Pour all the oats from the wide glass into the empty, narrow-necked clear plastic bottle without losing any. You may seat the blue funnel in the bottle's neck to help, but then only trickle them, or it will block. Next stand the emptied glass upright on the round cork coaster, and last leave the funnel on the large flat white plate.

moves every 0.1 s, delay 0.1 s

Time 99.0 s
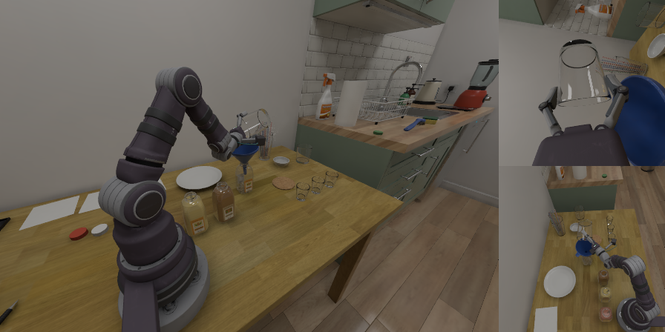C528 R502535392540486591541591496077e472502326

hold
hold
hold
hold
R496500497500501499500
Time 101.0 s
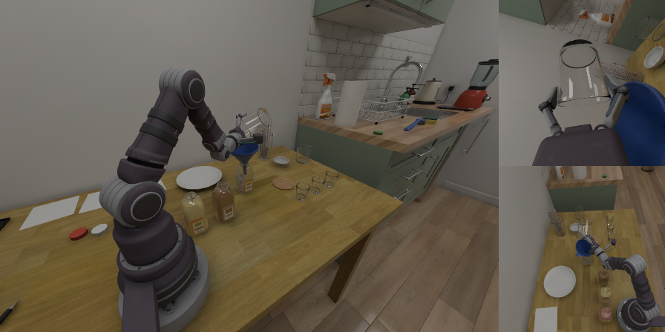C528 R501536392544484588550586491077e475503325

R492500497500500498500
R505498503
R515497508501500498500
R519497510
R511497506502500498500
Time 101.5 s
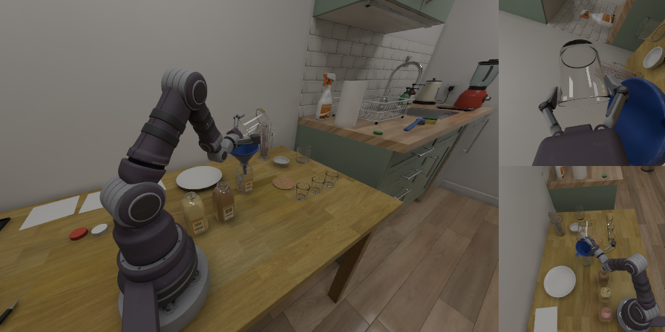C528 R502535393544483588551585491077e473503326

R496499497
R483501490
R480500489501500498500
R492499497
R508498505501500498500
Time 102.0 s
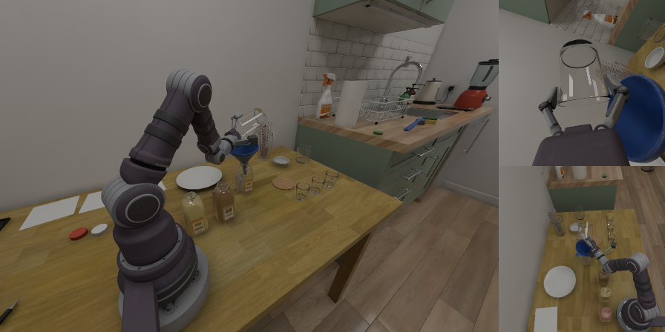C528 R499535390544481588553584492077e477504324

R515498509501500498500
R508497504
R498498498
hold
hold
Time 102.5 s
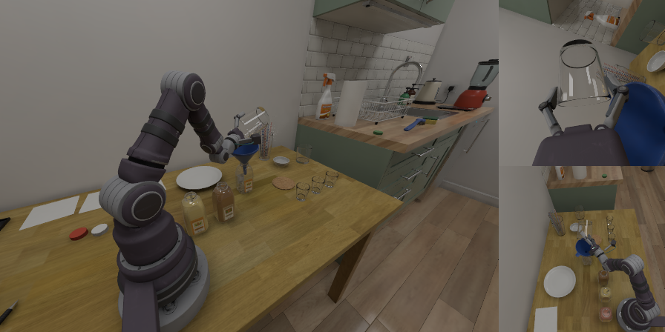C528 R501535392543480588554584492077e474504326

hold
hold
R494500497500501498500
R491500496499501497500
R501500501499501497500
R516499509499501497500
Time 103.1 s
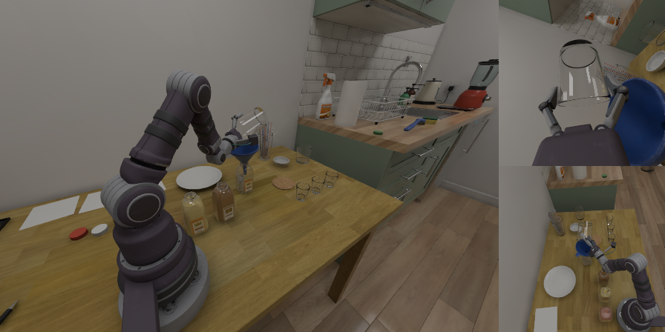C528 R499535391544480588556582491077e477504325

R514498508500501497500
R498498499500502497500
R483500491499502497500
R477499488
R491497496500500497500
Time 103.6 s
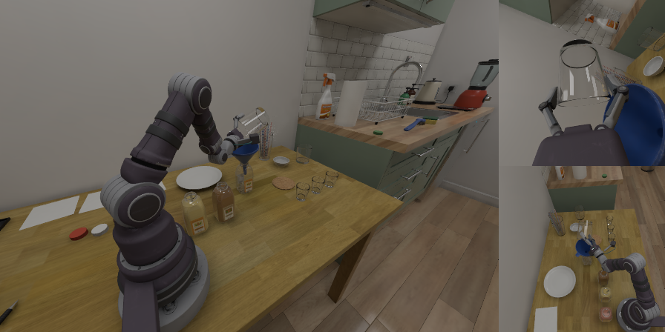C528 R499536391545480587559580488077e481506324

R512497506500501497500e485496507
R523497512500501497500e473494515
R510497505500501497500
R490499495499501497500
R476500488499501497500
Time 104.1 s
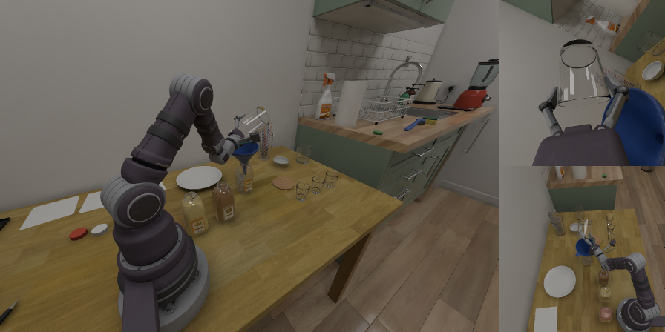C528 R501535392545478587562577487077e479505325

R489498494500501498500
R512497506500502498500
R518498510500501497500
R500498500
R481499490500500498500e521507488
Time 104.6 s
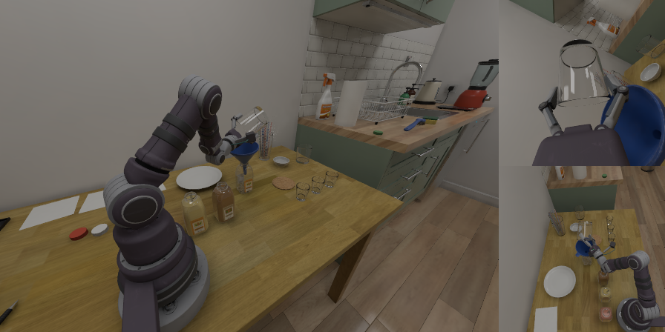C528 R501535392546478586564575485077e480506325

R489499494e514504492
R511499506501501499500e489498507
R518498510501500498500
R500498500
R480498489501500498500e514503491
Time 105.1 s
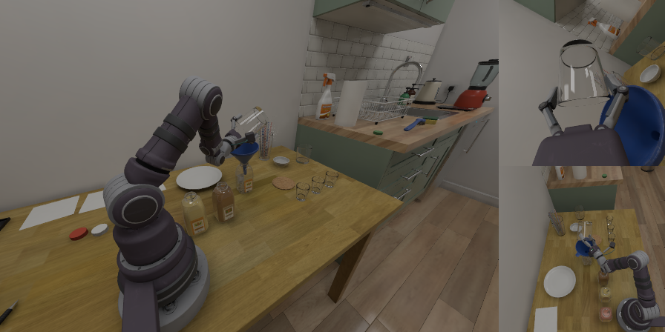C528 R501535392546477586566574485077e479506326

R489499493
R510498505
R513498507501500499500
R503498501
R496499497
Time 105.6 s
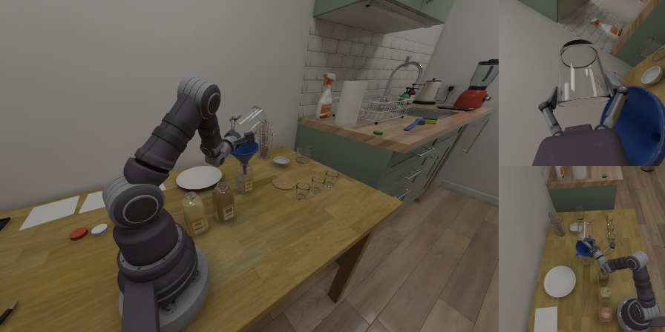C528 R500535392545475586567573486077e480506326

hold
hold
hold
hold
R502498501498500504500
R503496502496500508500
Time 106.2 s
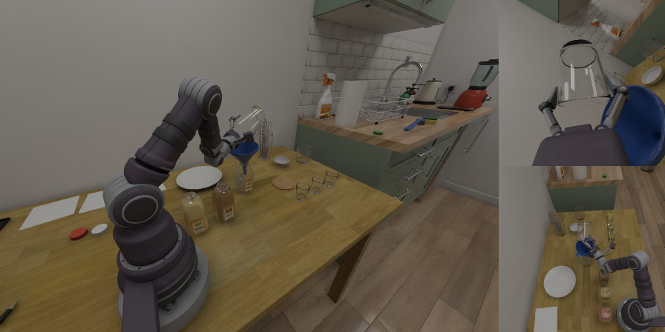C528 R499535391546475586567573485077e481506324

R505494503494500513500e525503474
R506492504492500516500e526506473
R507490504492500517500e518504476
R509492504490500522500
R511495505487500528500
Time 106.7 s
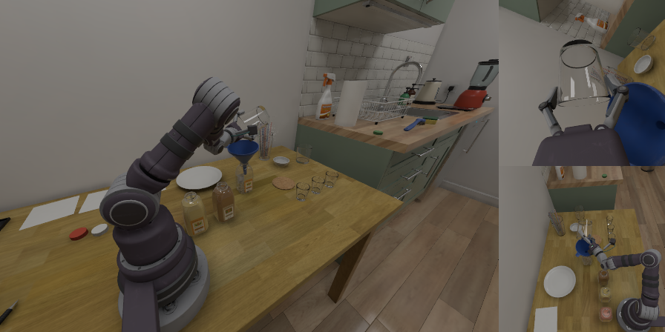C528 R502532393549496587549584476077e490507314

R513498505484500532500
R512498505483500534500
R511497505483500534500
R509496505484500532500
R506496504487500526500
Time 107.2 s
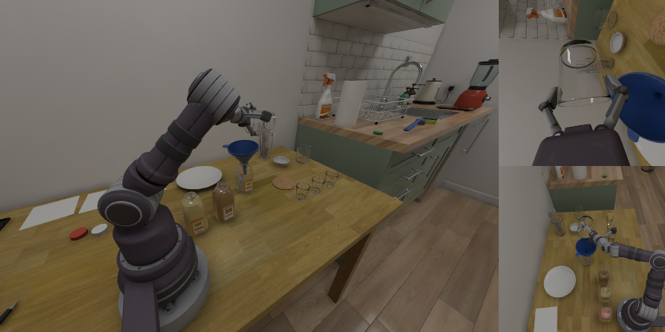C528 R508531395540541582504588454077e489505311

R504497502491500519500
R502498501495500512500
R501498501
hold
hold
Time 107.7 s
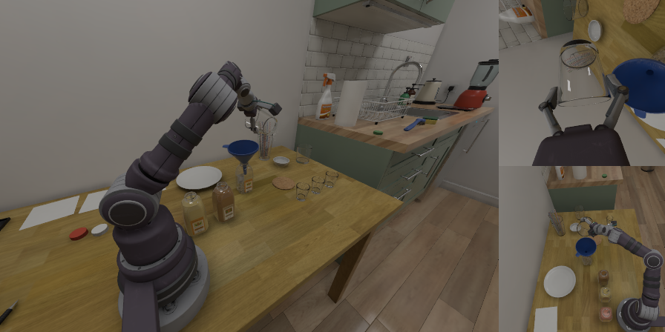C528 R509530396528558577484581444077e488506315

hold
R503498500501503503500
R505496500502507507500
R509494501505513513500
R513493502508518518500
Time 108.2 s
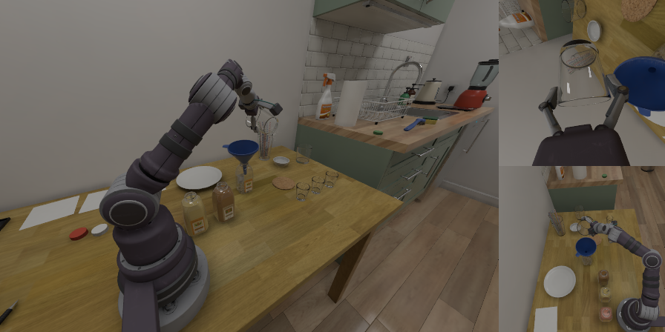C528 R510529396529559576473581448077e487506316

R517494502510523523500
R519497502512526526500
R521504501513528528500
R521513501513528528500
R522524500514528528500
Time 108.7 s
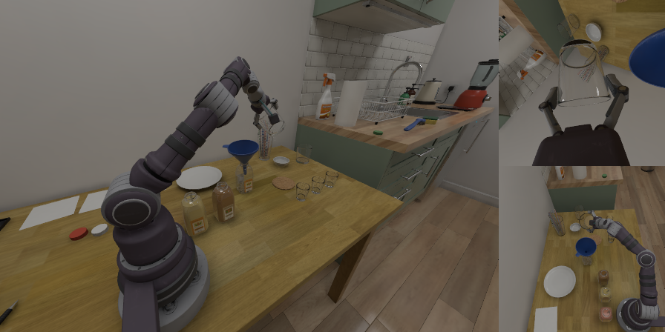C528 R519530397535558573428567481077e488510321

R521533500514528527500
R521544500515528527500
R520552500515528526500
R519559499514527525500e520539499
R518562498514525524500
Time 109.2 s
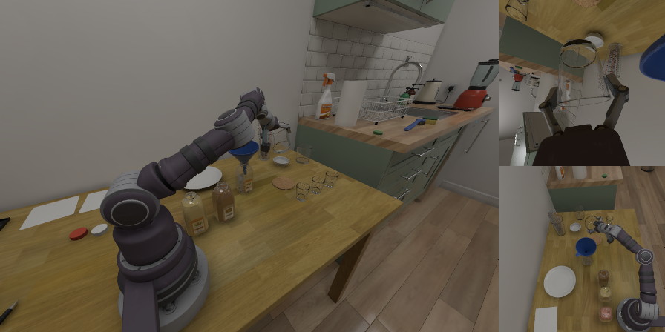C528 R528550397542558570409531528077e497522321

R516563498513522521500
R514561498511519517500
R510554499508514513500
R507546499505509509500
R503535499503505505500
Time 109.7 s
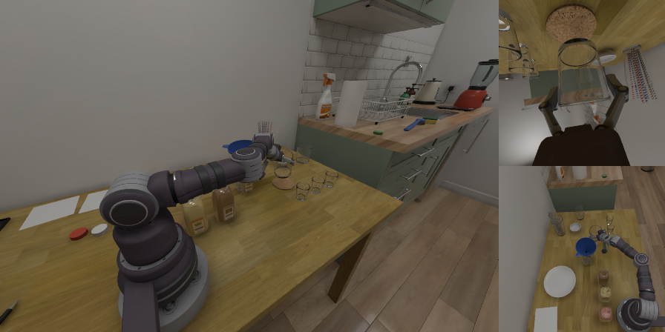C528 R534576396545559567416502555077e500539321

R501525499
R500515500
R500508500
hold
hold
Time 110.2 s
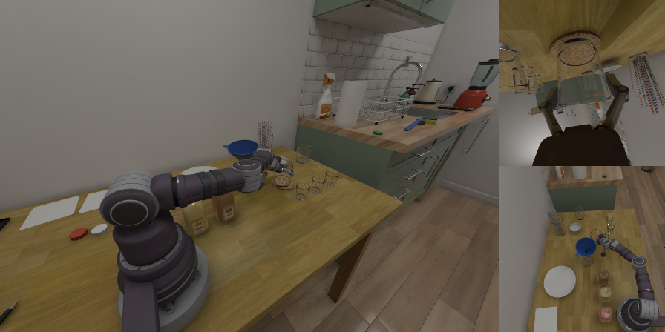C528 R535583396546559567418500557077e499543322

R500500500
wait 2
R501501501
R502501502
R503502504
R504502505
R505502507
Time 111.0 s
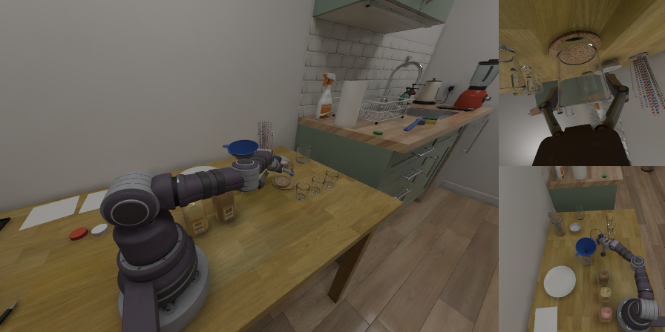C528 R535583398545559567417499556077e498543324

R505502507
R504501506
R503500505
hold
hold
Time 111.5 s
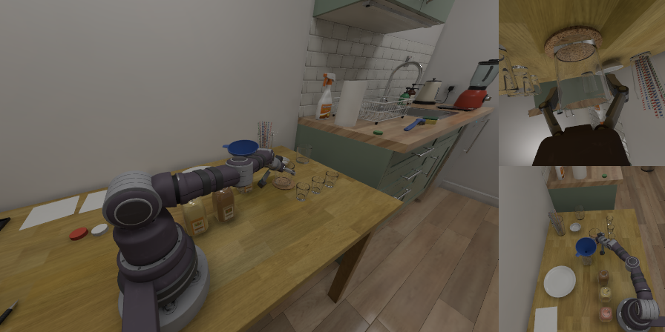C528 R537584400546559567418500557076e495544328

hold
hold
R500500500500500500516
hold
hold
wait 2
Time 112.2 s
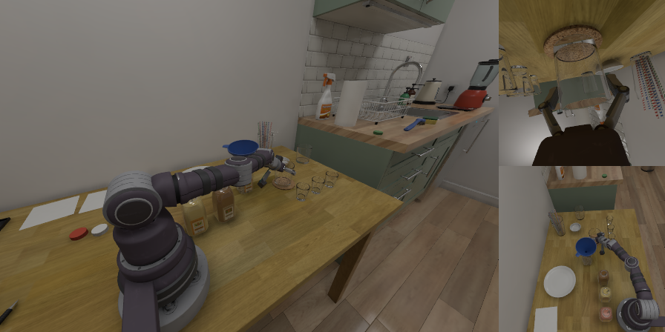C528 R537584400546559567417500556083e495544328

hold
hold
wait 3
R499496498
R497491495
R493484491
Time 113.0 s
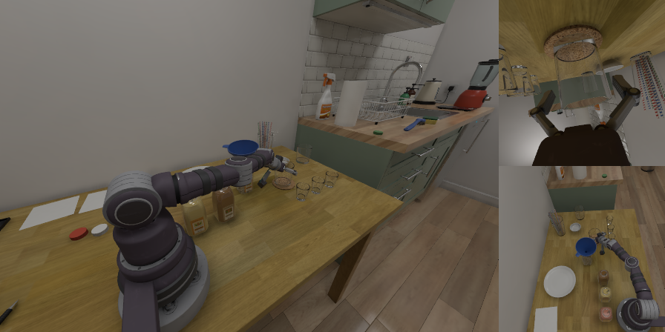C528 R537583400546559567417500556092e496543327

R491477487
R489469484499498498500
R489464483498495495500
R491462487497490490500
R493464492496484486500
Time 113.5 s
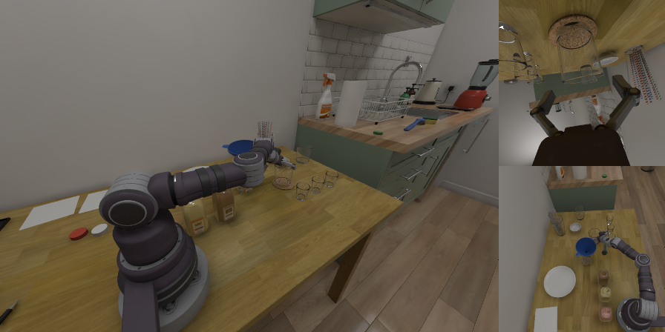C528 R533571394545558568416504553092e502535317

R497467499494478480500
R500470504493473475500
R502472508492470470500
R502474509493469467500
R502475508494469466500
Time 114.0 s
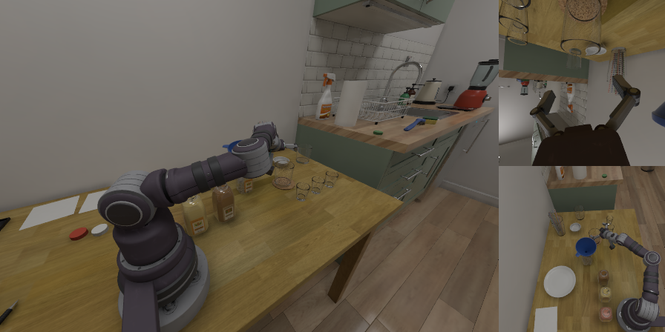C528 R532557394537550578410539518092e502527313

R501477507495469465500
R499479505496469464500
R497481504498470463500
R496484502499471463500
R495487500501472462500
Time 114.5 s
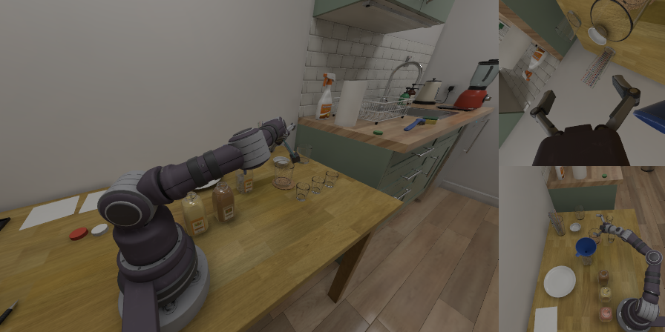C528 R532547397522539589446581478092e501524312

R492490497502472462500
R490493495504473462500
R488497493505474461500
R486500491507475461500
R484503489509476460500e505511488
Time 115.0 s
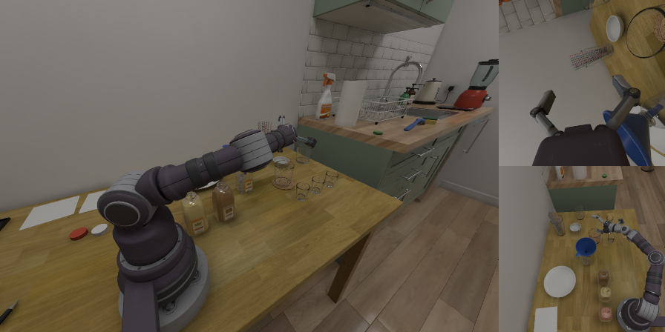C528 R528544395503528596512595472092e502525308

R483506487511477461500
R481509484512478461500
R479512482514478460500
R477515480516479460500
R475518478518480461500
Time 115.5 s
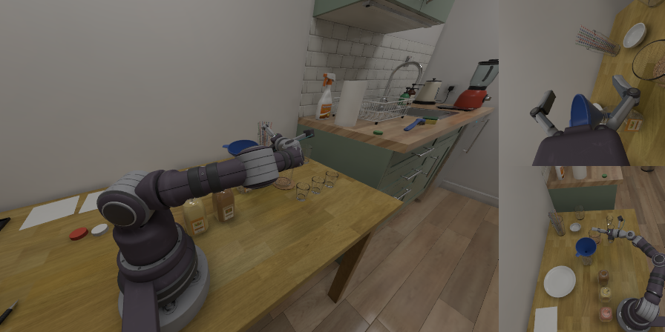C528 R519548388482515597570571503092e504530303

R474520477519482462500
R474520476520483464500
R476519478519485468500
R479517481516487473500
R484513486512491480500
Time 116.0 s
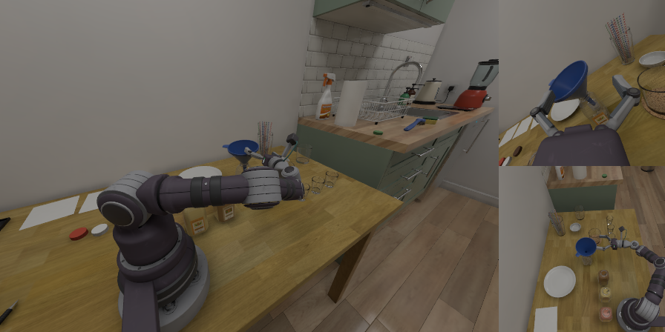C528 R508556378461503592591519538092e505537300

R489509490509494487500
R494506495505496493500
hold
hold
R500500500
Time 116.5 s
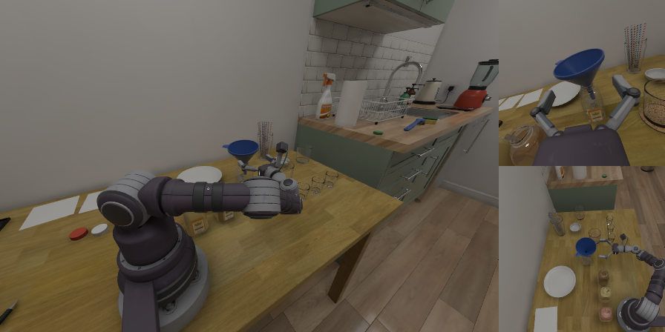C528 R505559375454500589589500546092e505540300

R500500500500500500500
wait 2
R497503505500500500486
R494507512
R490512522
R487515528
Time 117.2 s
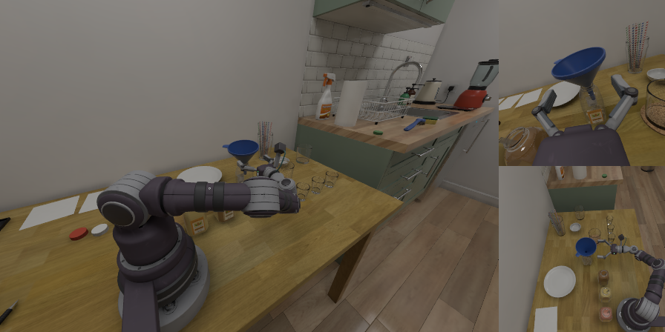C528 R503561379454500589589500546083e505541303

R485514531
R485512529
R489508523
R493504516
R496502508
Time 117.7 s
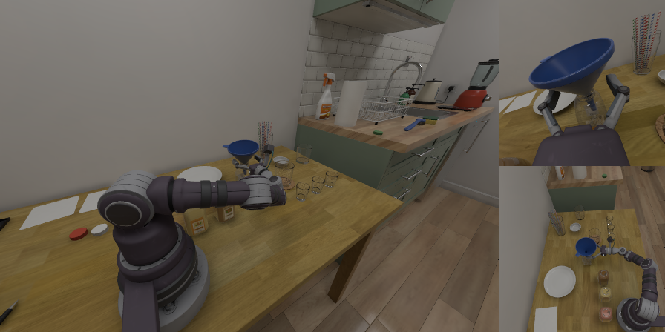C528 R497566390454500589589500546078e503546312

hold
hold
hold
R500500500500500500460
R500500500500500500460
R500500500500500500460
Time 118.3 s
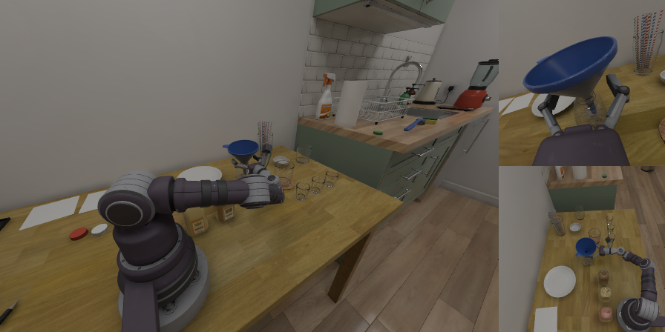C528 R497566391454500589589500546076e503546312

R500500500500500500460
R500500500500500500460
R500500500500500500460
R500500500500500500460
R500500500500500500460
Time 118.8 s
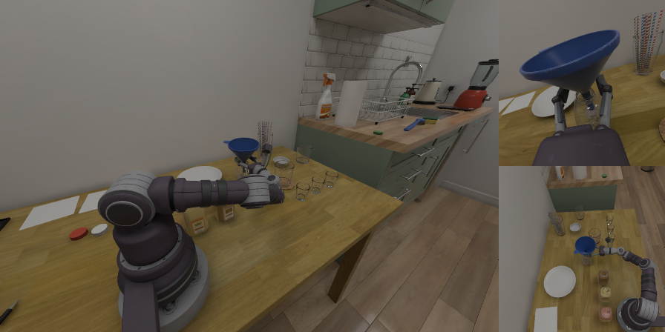C528 R497566391454500589589500546039e503546312

R500499500500500500461
hold
hold
hold
hold
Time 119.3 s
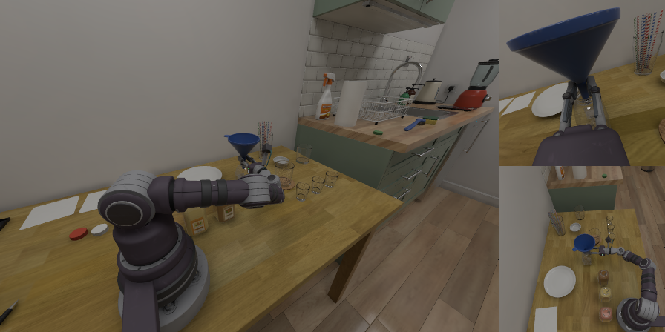C528 R497566391454500589589500546017e503546312

hold
R500496500
R500491500
R500482500
R500475501
R498471502499500499500
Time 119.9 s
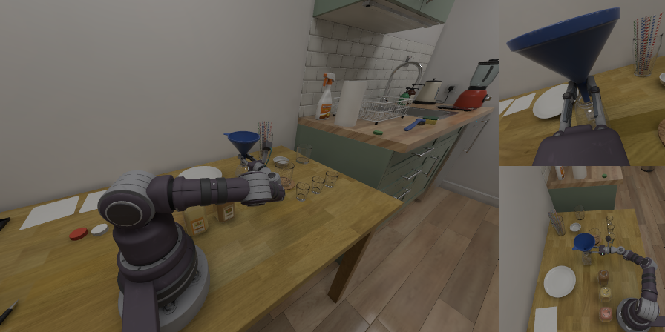C528 R497562391454500589589500546017e504541312

R495473505497499498500
R487483511491499495500
R477495519485498492500
R464510525477496488500
R456522528471495484500
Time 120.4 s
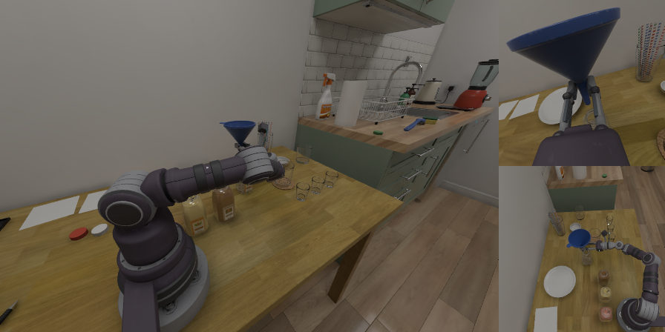C528 R491554396453515587588500547017e501528316

R450530525468495481500
R449535521468496480500
R447537514468496479500
R447538507468495479500
R449539500470495480500
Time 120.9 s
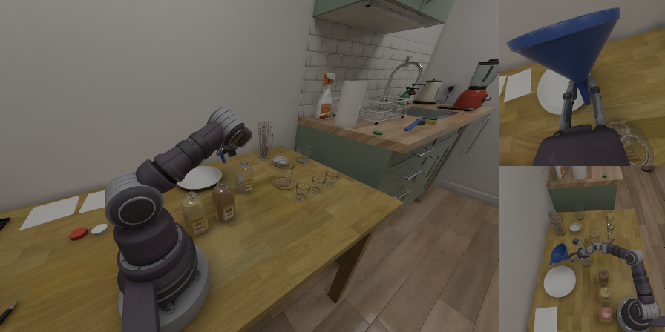C528 R469569406459566564584500554017e483519334

R452539496472496481500
R461538494478497484500
R470537494484497488500
R483533495491498493500
R492527497
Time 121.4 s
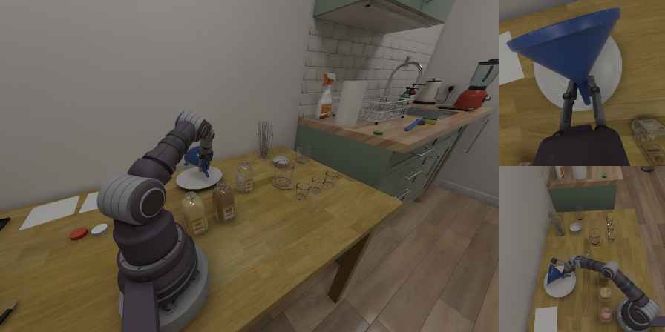C528 R451586404476591533581500559017e465526345

R497518499
R499511500
hold
R500502500
R500501500499500500500
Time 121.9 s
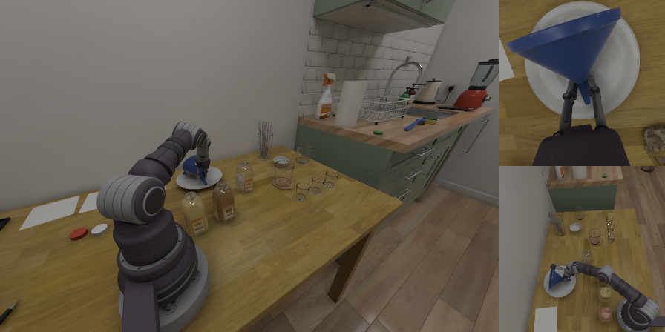C528 R450592404477592532581500559017e464529345

hold
hold
hold
R500501500500500499528
hold
hold
